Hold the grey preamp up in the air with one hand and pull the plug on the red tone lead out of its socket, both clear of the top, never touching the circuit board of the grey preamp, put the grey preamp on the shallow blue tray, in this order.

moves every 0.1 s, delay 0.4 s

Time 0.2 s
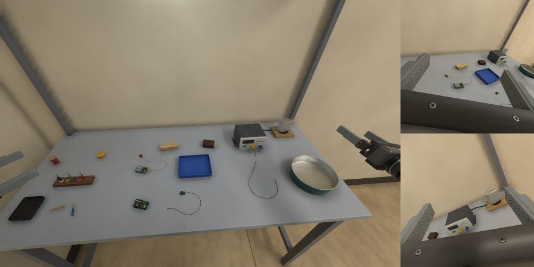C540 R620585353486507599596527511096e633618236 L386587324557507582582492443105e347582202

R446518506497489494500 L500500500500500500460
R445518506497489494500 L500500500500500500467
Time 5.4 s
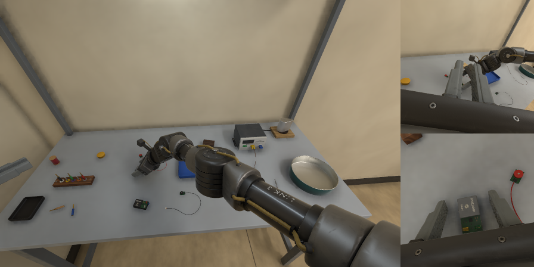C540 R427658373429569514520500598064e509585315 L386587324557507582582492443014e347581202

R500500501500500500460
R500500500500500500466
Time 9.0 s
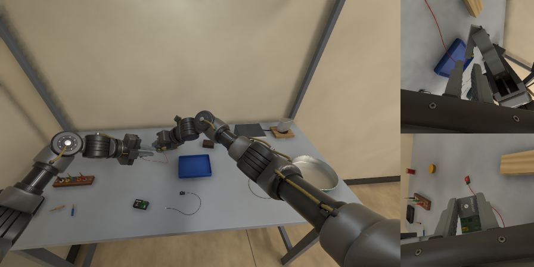C540 R449637389427564524567558546029e542593327 L452632376567558546540420544014e386603287

hold
L503500497
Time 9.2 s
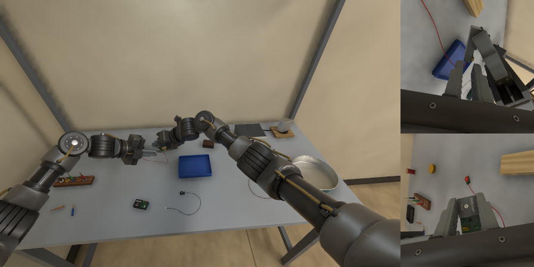C540 R449637389427564524567558546029e542593327 L453633377567558546540420544014e387603288

L506500495
L509502496
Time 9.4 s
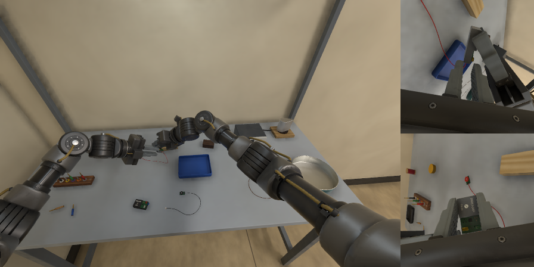C540 R449637389427564524567558546029e542593327 L454633377567558546540420544014e387603288

L510503499
L510506502
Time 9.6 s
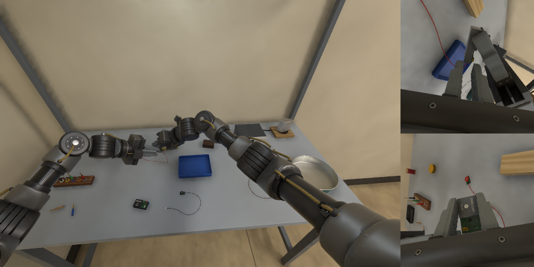C540 R449637389427564524567558546029e542593327 L454633377567558546540420544014e387603288

L509508505
L508508506
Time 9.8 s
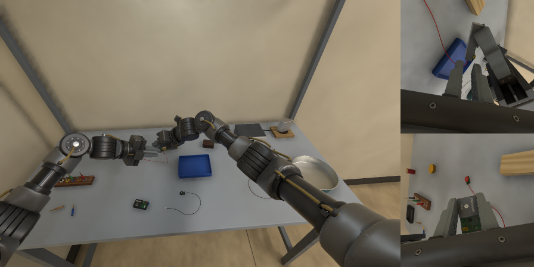C540 R449637389427564524567558546029e542593327 L456634376567558546540420544014e388604288

L507506506501501500500
L505504504
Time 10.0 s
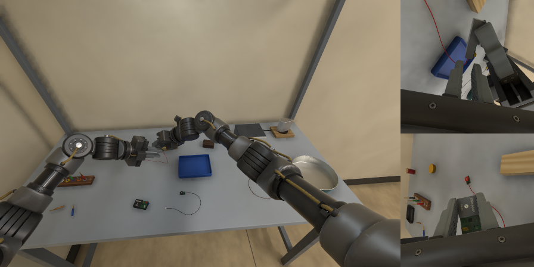C540 R449637389427564524567558546029e542593328 L458635376567558546540420544014e389605288

L502503503500500500500
hold
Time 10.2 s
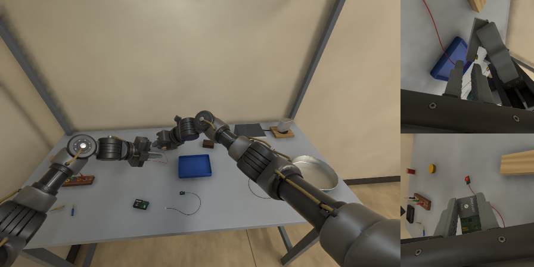C540 R449637389427564524567558546029e542593327 L459637377567558546540420545014e391605289

hold
hold
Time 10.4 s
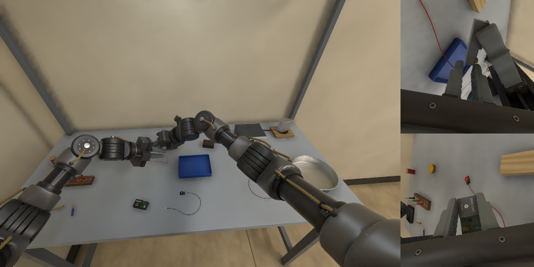C540 R449637389427564524567558546029e542593327 L460638378567558546540419543014e392605290

L500500500500500500486
hold
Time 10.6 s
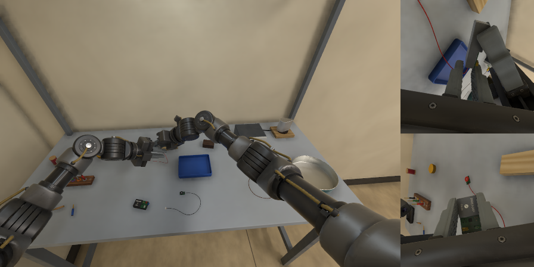C540 R449637389427564524567558546029e542593327 L461638379567558546540419544014e393605290

hold
hold
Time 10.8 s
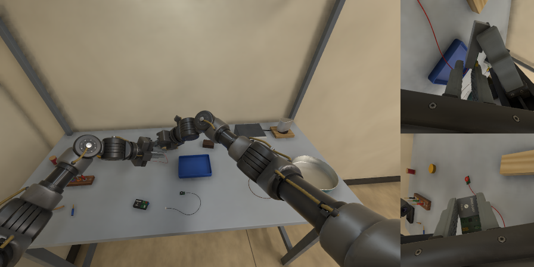C540 R449637389427564524567558546029e542593327 L461638379567558546540419544014e393605290

hold
hold
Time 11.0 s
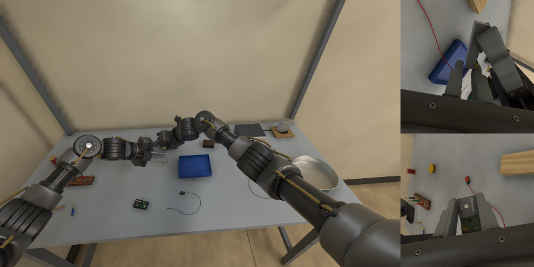C540 R449637389427564524567558546029e542593327 L461638379567558546540419544009e393605290

hold
hold
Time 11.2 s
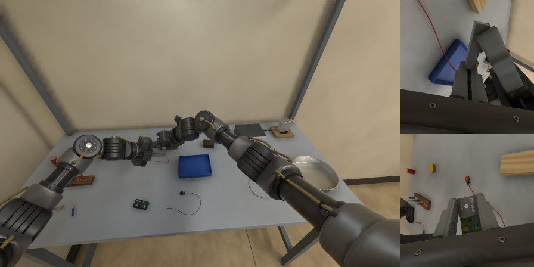C540 R449637389427564524567558546029e542593327 L461638379567558546540419544002e393605290

L501499498
L502499497
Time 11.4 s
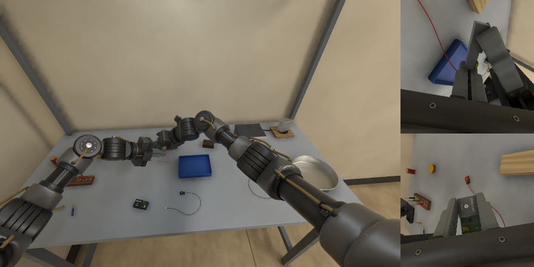C540 R449637389427564524567558546029e542593327 L461638379567558546540419544002e393605290

L504499496
L505499494
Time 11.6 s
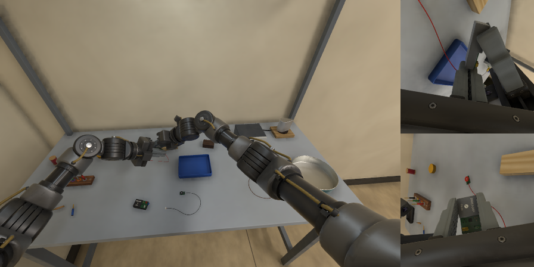C540 R449637389427564524567558546029e542593327 L461638379567558546540419544002e393605290

L505499493
L505499493
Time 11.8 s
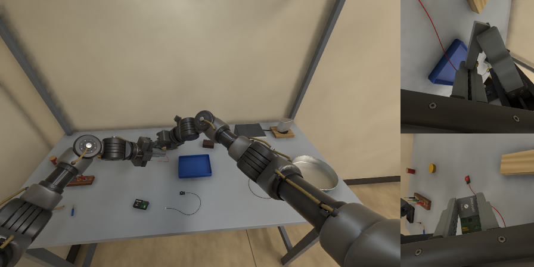C540 R449637389427564524567558546029e542593327 L461638379567558546540419544002e392605290

L506499493
L506499493
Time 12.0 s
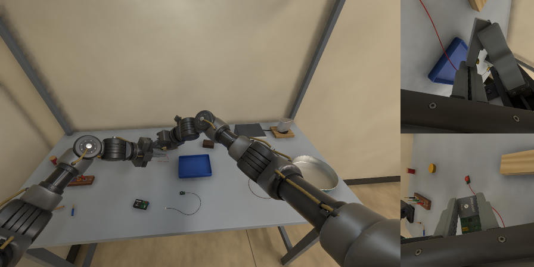C540 R449637389427564524567558546029e542593327 L462638377567558546540419544002e392606289

L504499495
hold
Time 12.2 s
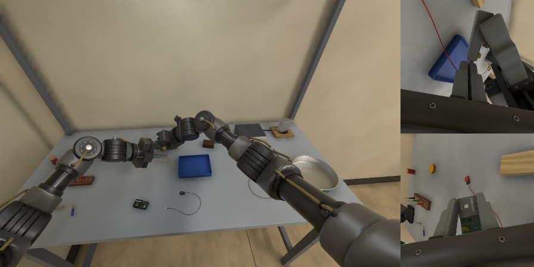C540 R449637389427564524567558546029e542593327 L463638376567558546540419544002e392607289

hold
hold
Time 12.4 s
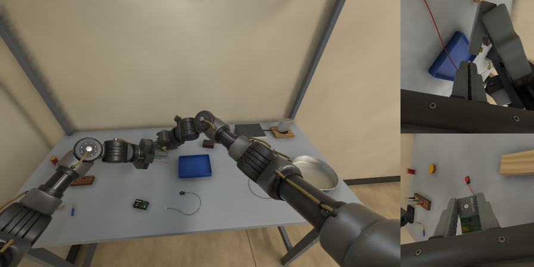C540 R449637389427564524567558546029e542593327 L464638375567558546540419544002e392607288

R509500498503501498500e509511498 L496503497500501503500
R520501496506503494500e521519496 L491507494501501506500
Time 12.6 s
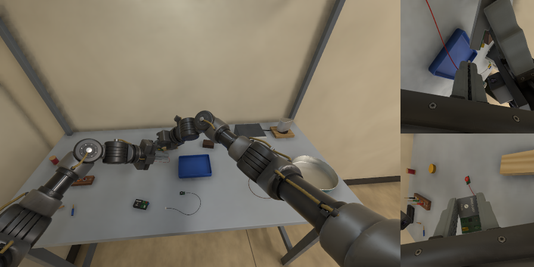C540 R449637389427564524567558546029e542593327 L464637374567558546540419544002e392608288

R531503494509504491500e531522495 L486512490501501510500
R536503493510504489500e534518495 L484515488501502512500
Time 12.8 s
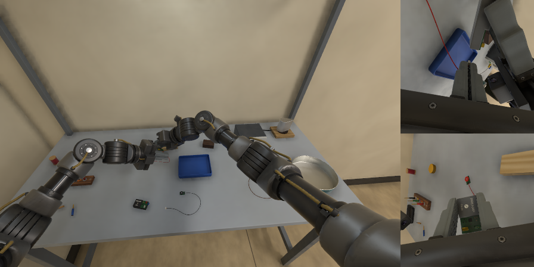C540 R449637389427564524567558546029e542593327 L464638374567558546540419544002e392608288

R539504492511504488500 L481516487501502513500
R540506491512505487500 L481517487502503514500
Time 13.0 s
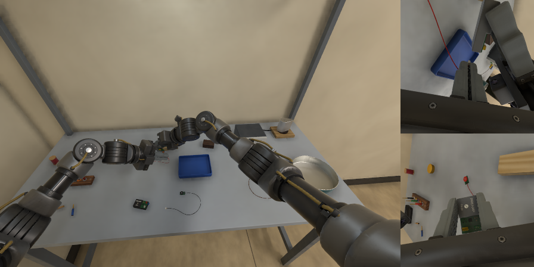C540 R453637388431566528570553547029e547597326 L463639373565561546543421543002e391607287

R540507492512505487500 L483516489502503514500
R540509492512505487500 L486515491501502514500
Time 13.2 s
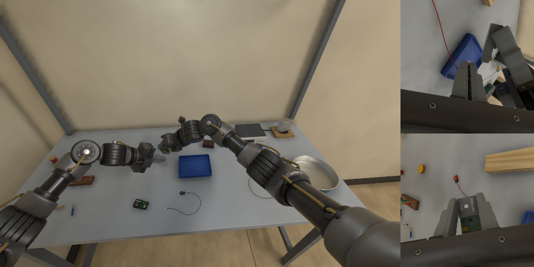C540 R460638387437569535575544549029e553601326 L459642371560566546550425542002e389607286

R540513492511505487500 L490514494501502514500
R538517492511505487500 L492514496501502514500
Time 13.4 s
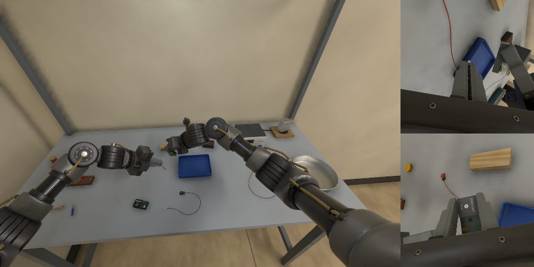C540 R469639386444571543580533549029e561604324 L455645368554571545558429540002e386606285

R531522494509504490500 L494513497501502513500
R522525496507503493500 L495512498501502511500
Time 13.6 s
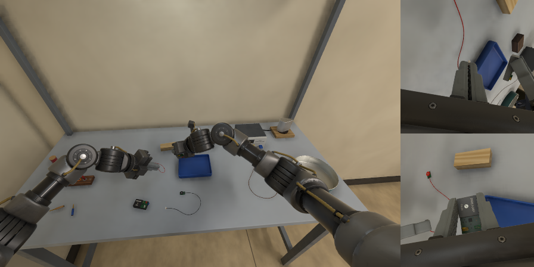C540 R477640384453571552585521549029e567607323 L452649366548575545566435538002e385606285

R512526498504501496500 L497511499501502508500
R504523499 L499509500
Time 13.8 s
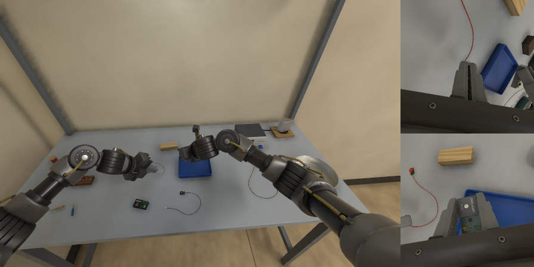C540 R485644382461571559588509547029e573608321 L450652365541579545573442536002e385605285

R501518500 L500506500
R499512500
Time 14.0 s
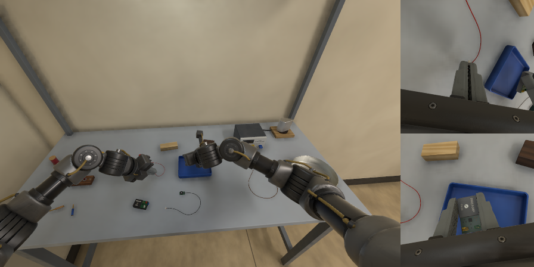C540 R490649381466570563589502545029e578610319 L449654365535582545578448535002e386605286

hold
R500502499
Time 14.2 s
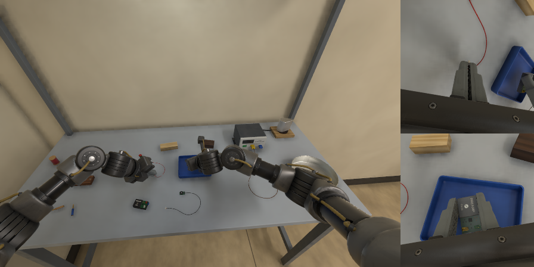C540 R491654381467569564589500545029e579611318 L449656365533583545580450534002e387605286

hold
hold
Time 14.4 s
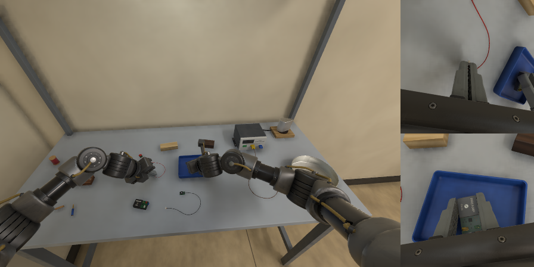C540 R491657381467569564589500545029e579611318 L449657365533583545580450534002e387605286

R500501500500500500527 L500500500500500500524
hold
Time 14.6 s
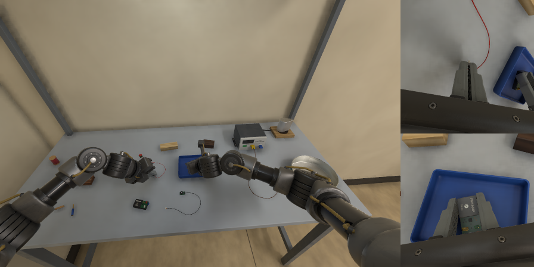C540 R491657381467569564589500545029e579611318 L449657365533583545580450534002e387605286

hold
hold
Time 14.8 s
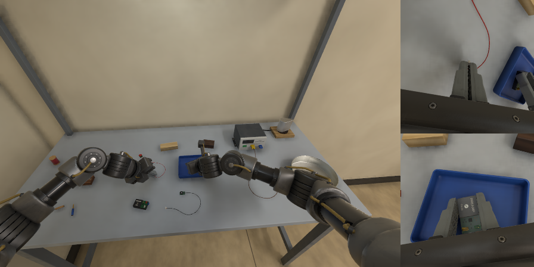C540 R491657381467569564589500545029e579611318 L449657365533583545580450534002e387605286

hold
hold
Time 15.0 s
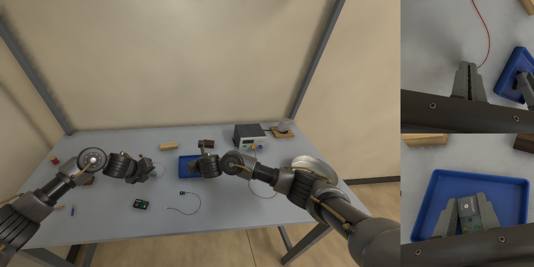C540 R491657381467569564589500545046e579612318 L449657365533583545580450534013e387605286

R501498499 L500498499
R502492496 L498491497
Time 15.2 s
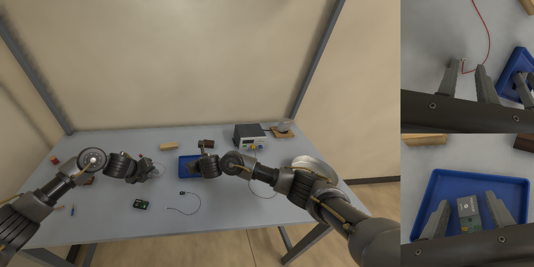C540 R491657381467569564589500545056e579612318 L449657365533583545580450534026e387605286

R504484491 L496482494
R506473486e503502497 L494470491
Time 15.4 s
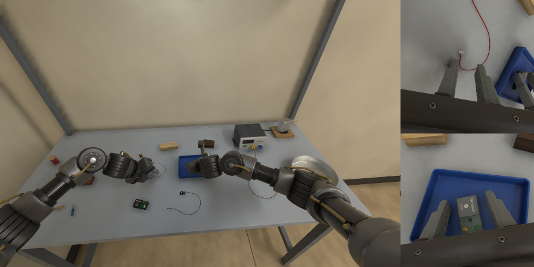C540 R491657381467569564589500545056e579611318 L449657365533583545580450534026e387605286

R508464483 L492461488
R509457482 L491453487e479463507
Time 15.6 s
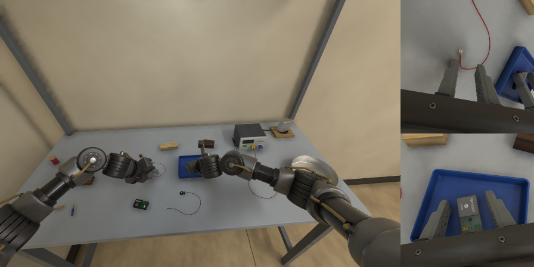C540 R492656380467569564589500545056e580611317 L449656364533583545580450534026e386605286

R508453483e483492510 L491450488e476450509
R507461488e483481518 L492459490e480453507
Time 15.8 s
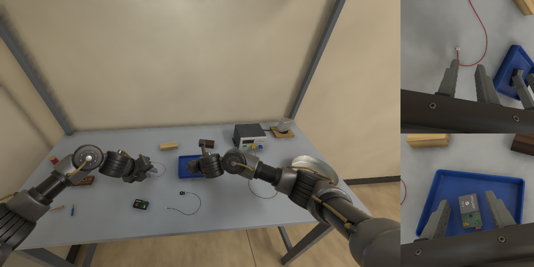C540 R493651378467569564589500545056e581612317 L448650362533583545580450534026e384602286

R505472493e490473521 L494472493e486465505
R503486496e495478515 L497485496e493480502
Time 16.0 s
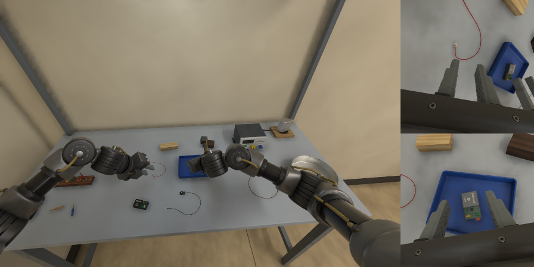C540 R494642374467569564589500546056e581612317 L446640360533583546580450534026e380596287

hold
hold
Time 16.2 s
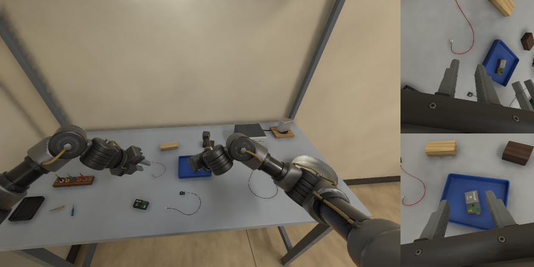C540 R496633371467569565589500546056e578609320 L444631358533583546580450534026e375586289

hold
hold
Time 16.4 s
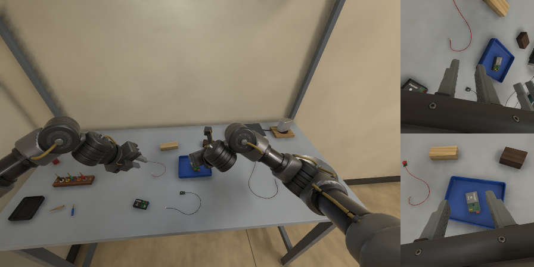C540 R497630370467569565589500545056e577604323 L443627357533583546580450534026e374581289

R500500500
hold
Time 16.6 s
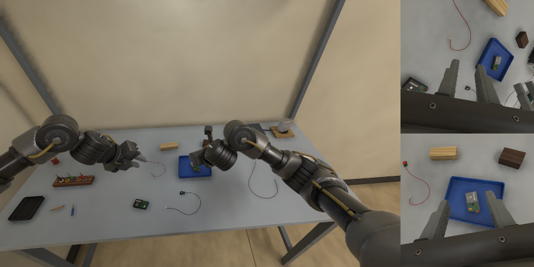C540 R497630370467569564589500545056e577604324 L443627356533583545580450534026e374581289

hold
hold
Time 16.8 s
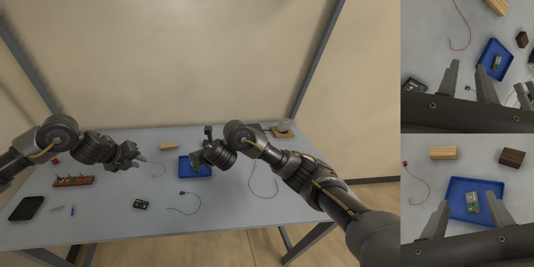C540 R497630370467569564589500545056e577604324 L443627356533583545580450534026e374581289

hold
hold
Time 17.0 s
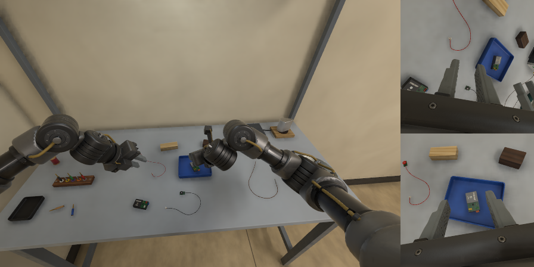C540 R497630370467569564589500545056e577604324 L443627357533583545580450534026e374581289

hold
hold
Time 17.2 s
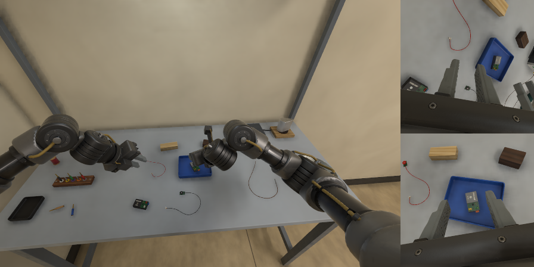C540 R497630370467569564589500545056e577604324 L443627357533583545580450534026e374581289

hold
R500500500
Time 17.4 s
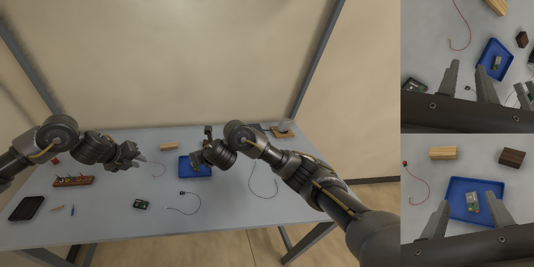C540 R497630370467569564589500545056e577604324 L443627357533583545580450534026e374581289

hold
hold
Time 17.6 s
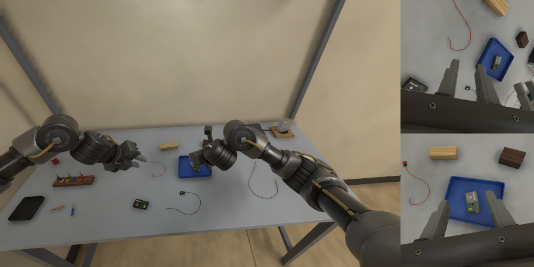C540 R497630370467569564589500545056e577604324 L443627357533583545580450534026e374581289

hold
hold
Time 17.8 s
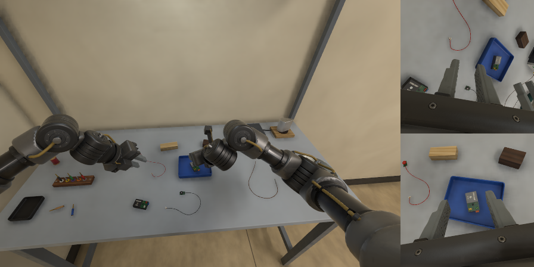C540 R497630370467569564589500545056e577604324 L443627357533583545580450534026e374581289

hold
hold
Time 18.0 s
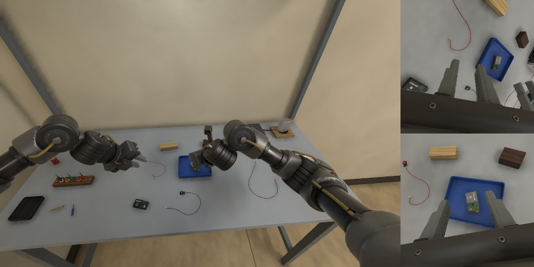C540 R497630370467569564589500545056e577604324 L443627357533583545580450534026e374581289

done
